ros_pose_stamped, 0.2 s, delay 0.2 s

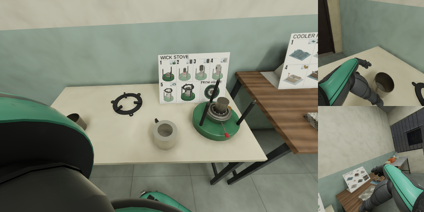R 300 -483 469, 76 49 -43, 65 -63 43, 96, tips 15 -12 123, 21 106 124, 4 106 125, -13 107 122, -28 104 102. L 140 658 125, 76 1 -64, 1 -100 0, 96, tips 15 12 123, 23 -104 125, 6 -105 125, -10 -40 66, -22 -39 60. Base. Head 30 43. Camera 107 41 598, 57 37 -73, 50 -87 -4
right_pose: {position: {x: 0.3003, y: -0.4830, z: 0.4690}, orientation: {x: -0.727, y: -0.431, z: -0.535, w: 0.018}}
right_gripper: {position: 0.0960}
right_thumb: {thumb_x: 0.0150, thumb_y: -0.0120, thumb_z: 0.1231}
right_index: {index_x: 0.0211, index_y: 0.1056, index_z: 0.1242}
right_middle: {middle_x: 0.0040, middle_y: 0.1063, middle_z: 0.1253}
right_ring: {ring_x: -0.0125, ring_y: 0.1067, ring_z: 0.1216}
right_little: {little_x: -0.0281, little_y: 0.1044, little_z: 0.1022}
left_pose: {position: {x: 0.1399, y: 0.6578, z: 0.1255}, orientation: {x: -0.907, y: -0.005, z: -0.422, w: 0.003}}
left_gripper: {position: 0.0960}
left_thumb: {thumb_x: 0.0151, thumb_y: 0.0120, thumb_z: 0.1231}
left_index: {index_x: 0.0235, index_y: -0.1044, index_z: 0.1247}
left_middle: {middle_x: 0.0062, middle_y: -0.1055, middle_z: 0.1255}
left_ring: {ring_x: -0.0097, ring_y: -0.0403, ring_z: 0.0656}
left_little: {little_x: -0.0215, little_y: -0.0391, little_z: 0.0598}
base: {forward: 0.0000, left: 0.0000, turn_left: 0.000}
head: {pan: 0.525, tilt: 0.751}

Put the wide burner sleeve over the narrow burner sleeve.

right_pose: {position: {x: 0.3010, y: -0.4827, z: 0.4689}, orientation: {x: -0.727, y: -0.431, z: -0.534, w: 0.018}}
left_pose: {position: {x: 0.1859, y: 0.6597, z: 0.0878}, orientation: {x: -0.907, y: -0.005, z: -0.421, w: 0.003}}
left_thumb: {thumb_x: 0.0152, thumb_y: 0.0084, thumb_z: 0.1241}
left_index: {index_x: 0.0235, index_y: -0.1018, index_z: 0.1255}
left_middle: {middle_x: 0.0062, middle_y: -0.1036, middle_z: 0.1255}
left_ring: {ring_x: -0.0097, ring_y: -0.0404, ring_z: 0.0657}
left_little: {little_x: -0.0213, little_y: -0.0391, little_z: 0.0598}
